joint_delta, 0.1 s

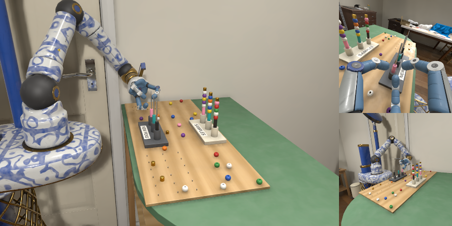R joints -73 42 -33 113 -43 79 -110, 415 78 111, 25 -93 -25, -94 -18 -29, 30, tips 0 -23 132, 20 11 133, -20 12 133. Torso joints 488. Base. Camera 275 -876 446, 21 90 -37, 97 -22 1

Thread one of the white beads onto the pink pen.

R520489496471543492526501t500499500i500500500m500500500 B500500500
